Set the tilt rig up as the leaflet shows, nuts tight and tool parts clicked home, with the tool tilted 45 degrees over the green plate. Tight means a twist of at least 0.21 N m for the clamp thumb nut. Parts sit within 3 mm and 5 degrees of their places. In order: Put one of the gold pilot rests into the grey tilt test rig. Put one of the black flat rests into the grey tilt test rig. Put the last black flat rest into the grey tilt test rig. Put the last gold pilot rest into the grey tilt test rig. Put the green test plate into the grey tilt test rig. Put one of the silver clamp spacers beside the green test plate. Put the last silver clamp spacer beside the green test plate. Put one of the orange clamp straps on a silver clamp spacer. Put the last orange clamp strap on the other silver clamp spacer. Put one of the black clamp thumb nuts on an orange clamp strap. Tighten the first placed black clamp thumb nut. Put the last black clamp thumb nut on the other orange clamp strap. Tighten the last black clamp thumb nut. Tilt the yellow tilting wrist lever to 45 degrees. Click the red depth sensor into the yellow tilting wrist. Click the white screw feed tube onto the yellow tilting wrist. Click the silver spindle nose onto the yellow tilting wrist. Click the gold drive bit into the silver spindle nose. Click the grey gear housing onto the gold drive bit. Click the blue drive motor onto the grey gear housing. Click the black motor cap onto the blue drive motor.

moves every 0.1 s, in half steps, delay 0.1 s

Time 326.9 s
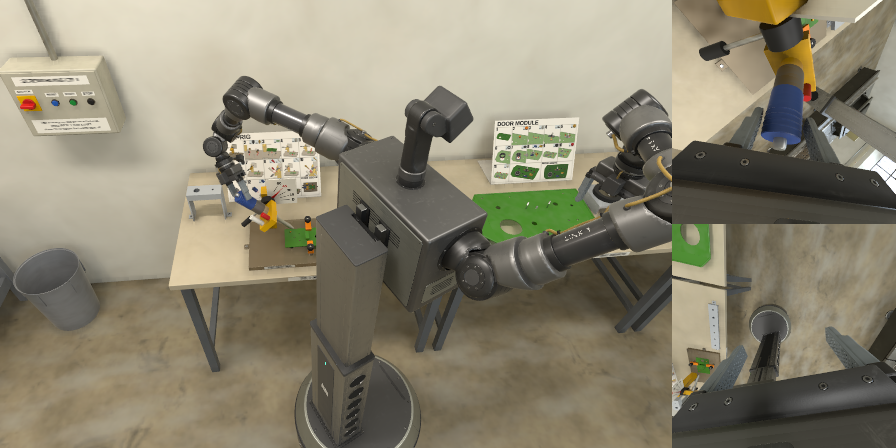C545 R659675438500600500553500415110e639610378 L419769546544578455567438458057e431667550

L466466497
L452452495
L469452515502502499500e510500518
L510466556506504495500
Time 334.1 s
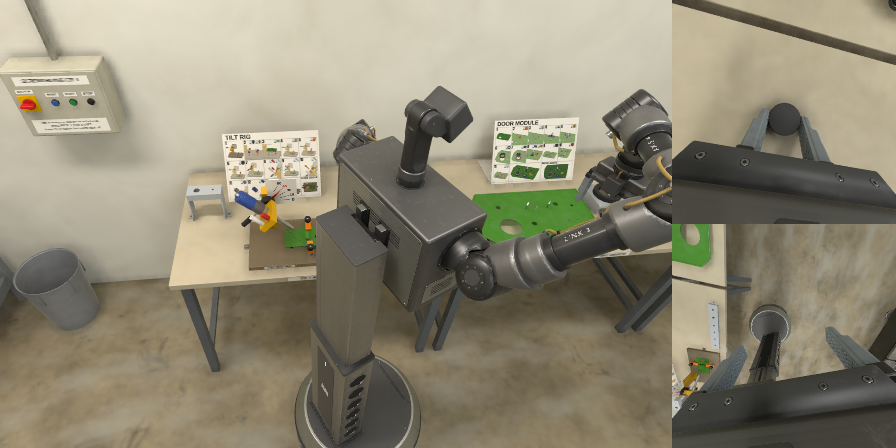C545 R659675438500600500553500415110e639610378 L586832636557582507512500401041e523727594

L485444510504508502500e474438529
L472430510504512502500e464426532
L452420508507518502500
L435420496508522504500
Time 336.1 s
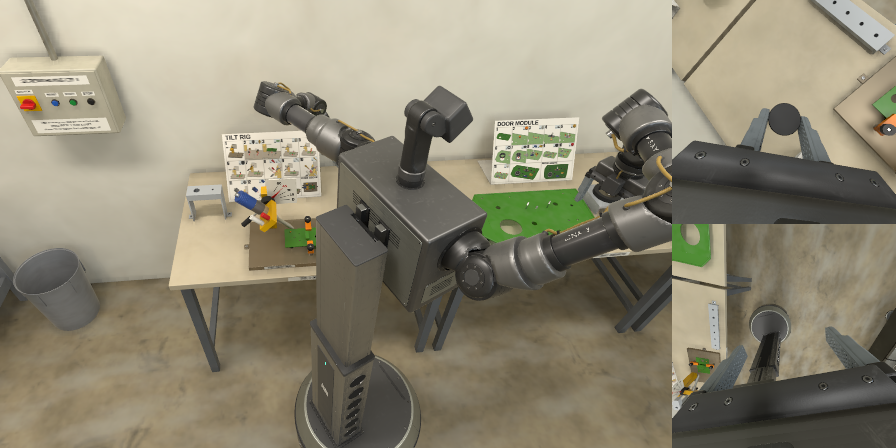C545 R658675438500600500553500415110e639610378 L506775613549586488427533440041e443680572

L401462455512538498500e463462448
L402464453510538497500
L402466453510538497500
L401466455510538497500
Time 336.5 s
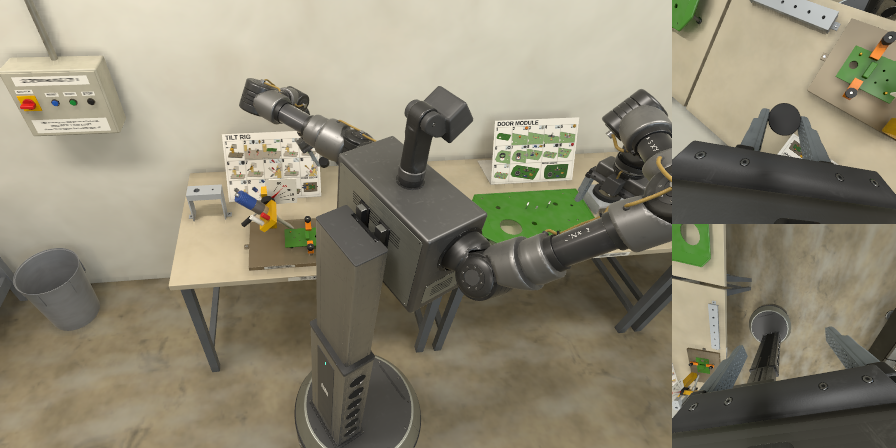C545 R659675438500600500553500415110e639611378 L485767603546587483415539466041e436671561

L402468453512538495500
L403470451512538495500
L403470451510538497500e496450470
L403472451509536495500
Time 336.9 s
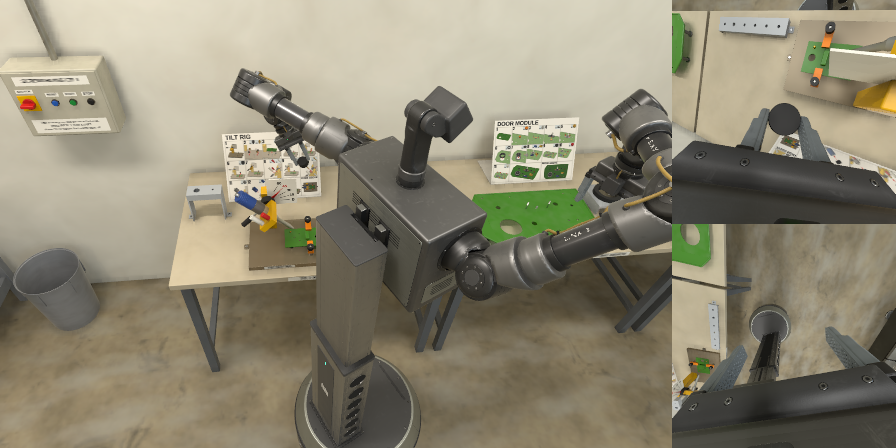C545 R659675438500600500553500415110e639610378 L465760593543587478410543493041e435660554

L403474448508536494500
L403474448508536494500
L402474446509534495500
L403476445509534495500
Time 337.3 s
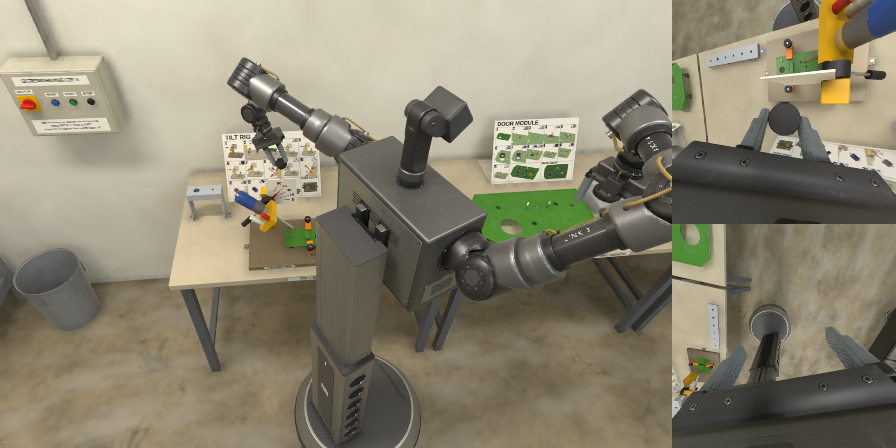C545 R658675438500600500553500415110e639610378 L444755583541587473414547519041e437651551

L406480442508532494500
L405482441508532494500
L405486438508530494500e500500500
L406488435506528495500e496510501
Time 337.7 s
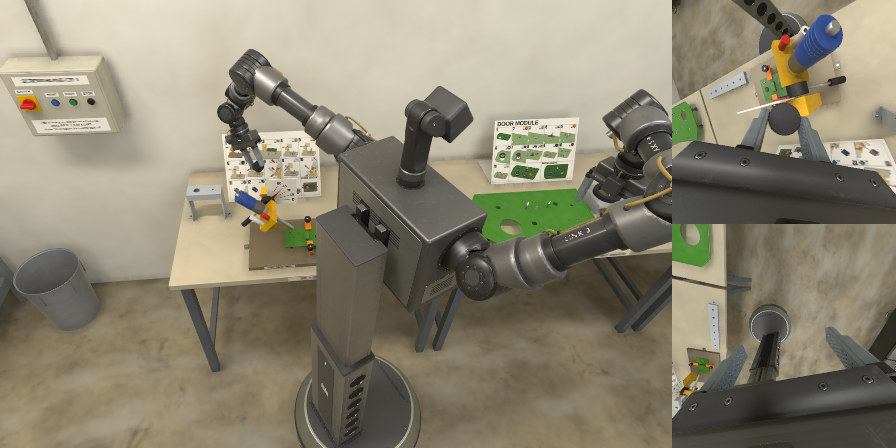C545 R659675438500600500553500415110e639610378 L424751570538587469423548541041e438648552

L410494431505526493500
L418502425503526495500
L439516423503524495500
L464530428505520496500
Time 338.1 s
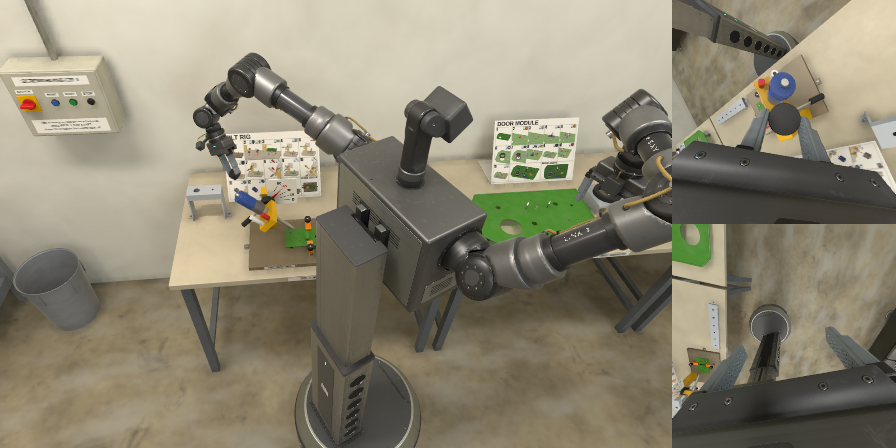C545 R658675438500600500553500415110e639611378 L406750556536586465435550557041e436652551

L497538446503516497500
L519538466502512499500
L525528487
L519516498
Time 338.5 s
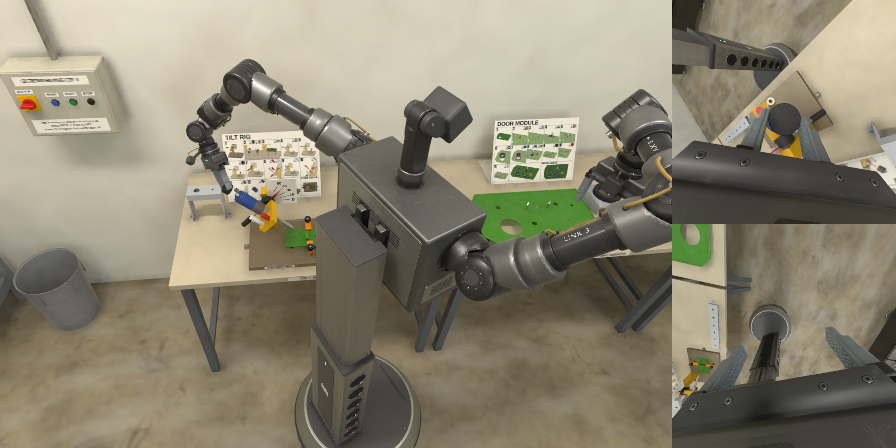C545 R658675438500600500553500415110e639611378 L406758546534586463442550564041e434653547

L510508502
hold
hold
hold
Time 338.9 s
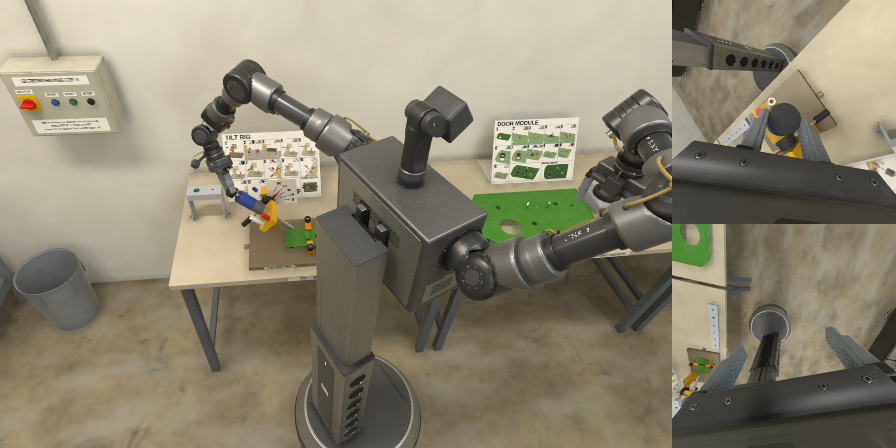C545 R659675438500600500553500415110e639611378 L408759546534586463442550564041e434653547

hold
hold
hold
L503502500
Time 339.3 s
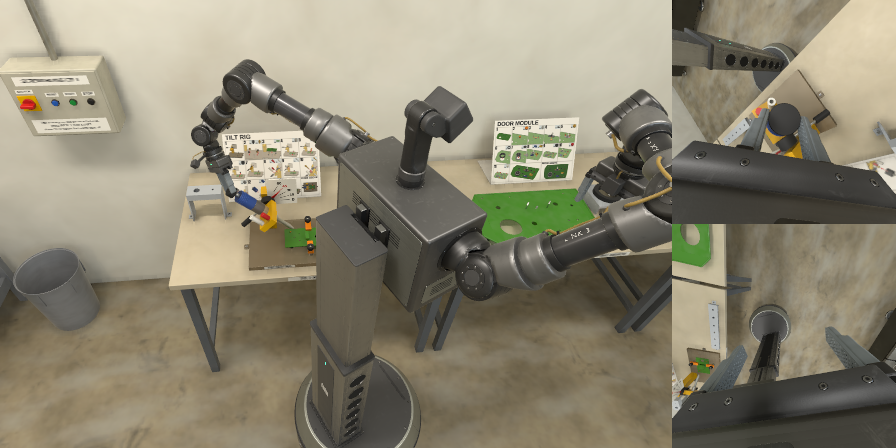C545 R659675438500600500553500415110e639611378 L408759546534586463442550564041e434653547

L507506499500500497500
L508508501
L508508501
L508508501
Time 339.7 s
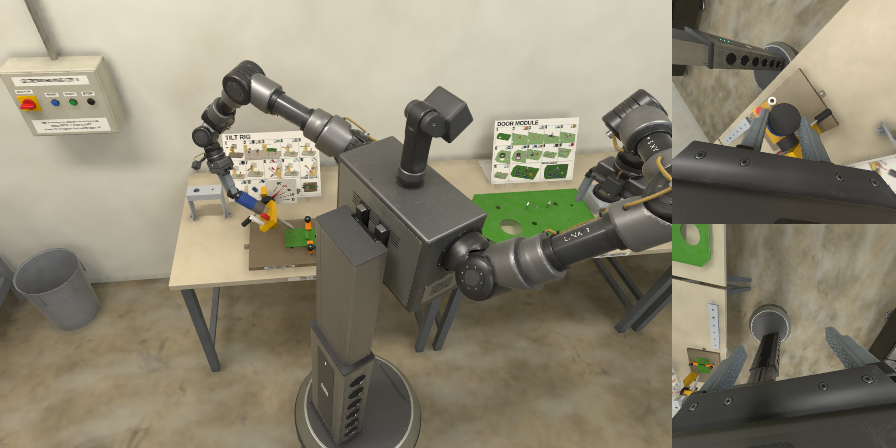C545 R658675438500600500553500415110e639611378 L409761546535586463443551564041e433654547

L508506501
L508506501
L508506501
L506506501
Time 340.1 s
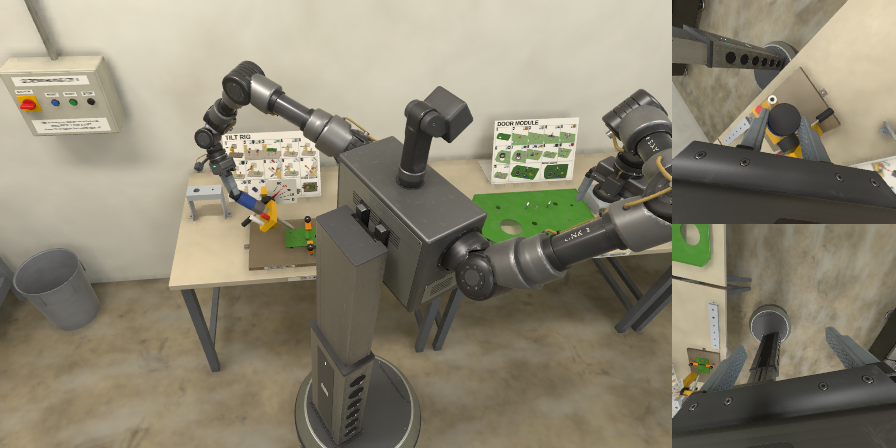C545 R659675438500600500553500415110e639611378 L411762546535586463443551564041e433654547

L506504501
L506506501
L508506501
L510508502
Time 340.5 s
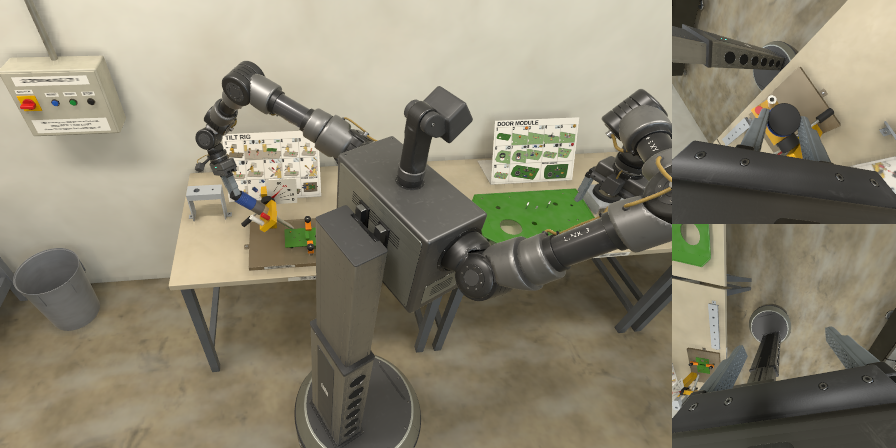C545 R658675438500600500553500415110e639611378 L411763546535586463442551564041e433654547

hold
hold
L511508501
L511510501
L513510503
L514512501
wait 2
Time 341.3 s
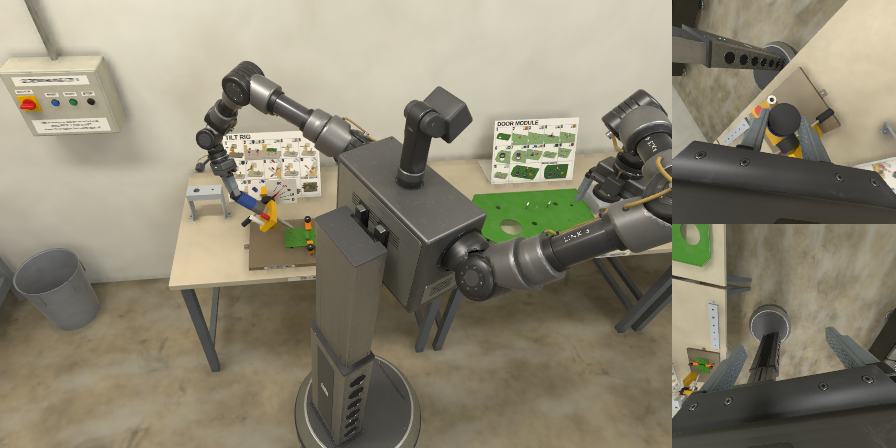C545 R658675438500600500553500415110e639611378 L411763546534586463442551564041e433654547

L513510503
L510506502
L507504502
hold
L506502501
L504502502
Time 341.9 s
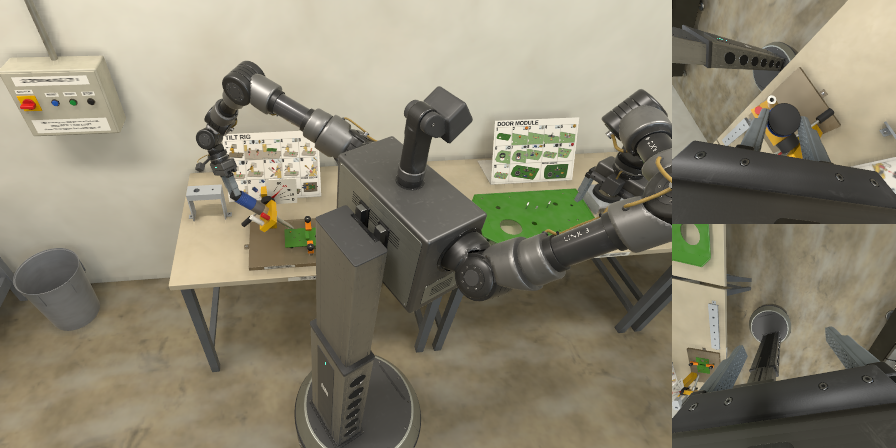C545 R658675438500600500553500415110e639611378 L411763546535586463442551564041e433654547

hold
hold
L501500502500500500500
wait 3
L500500500
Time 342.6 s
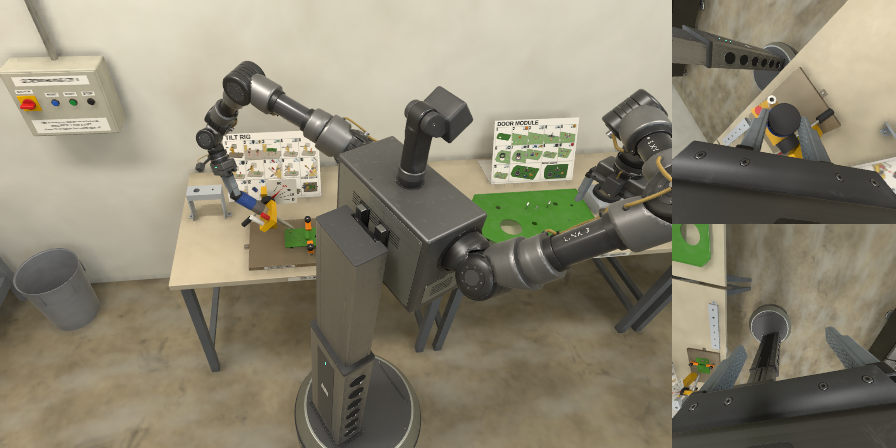C545 R658675438500600500553500415110e639611378 L411763546535586463442551564041e433655548

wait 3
L500500500500500500514
L500500500500500500510
hold
hold
L499496498
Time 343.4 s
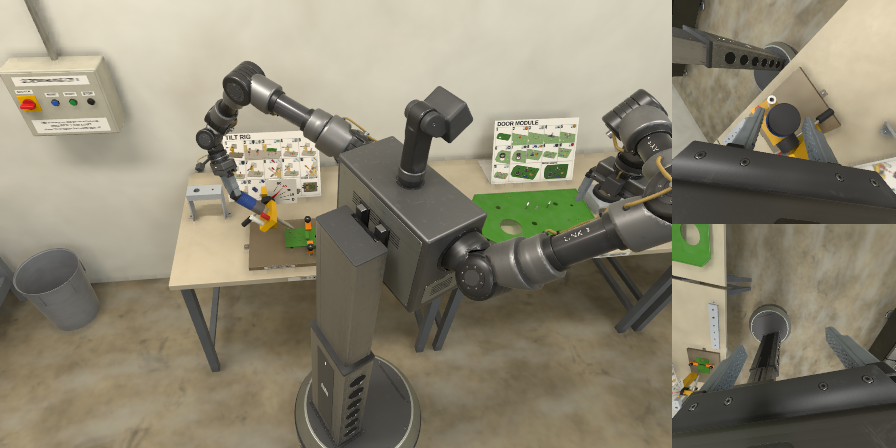C545 R659675438500600500553500415110e639611378 L411763546535586463442551564051e433655548

L490488498
L477476498500498500500
L459466500500490503500
L446464503499480508500
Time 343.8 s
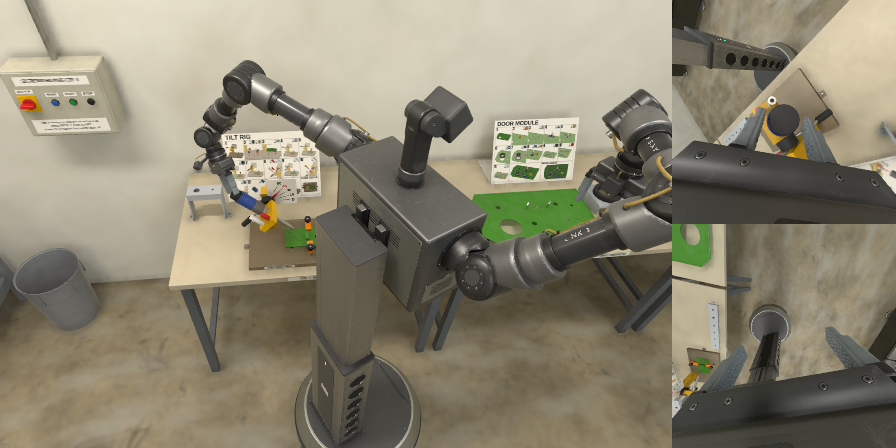C545 R659675438500600500553500415110e639611378 L408759546535586463442551563051e434654547

L446480513497462515500
L458500521495448519491
L469516525492440519500
L479524525492438519500
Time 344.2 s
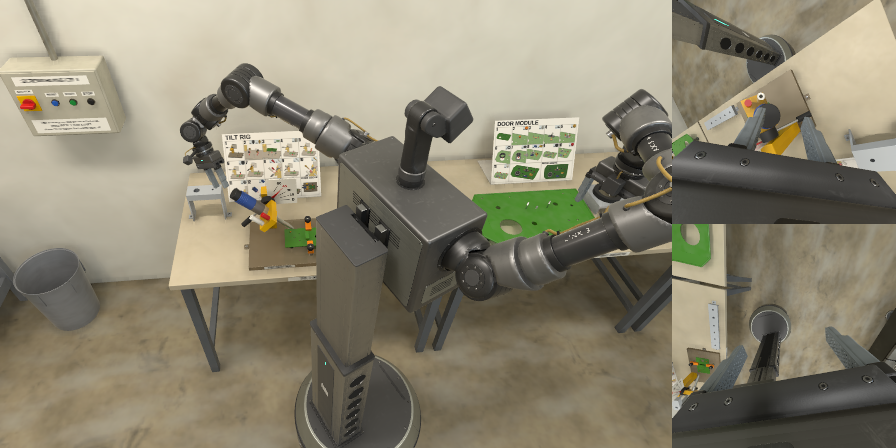C545 R659675438500600500553500415110e639611378 L399756549535589470424545546051e431656545

L486530524491438518500
L492534522491438515500
L497538521490438513500
L497538518489436512500
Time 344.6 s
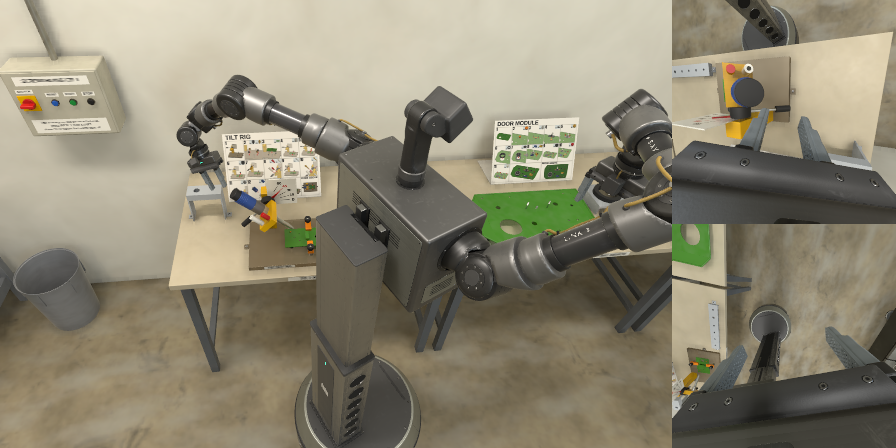C545 R659675438500600500553500415110e639611378 L396763554535592481407536499042e427666540

L500540516489436509500
L504542515488438507500
L509546514487438506500
L512546511488438505500e488554476
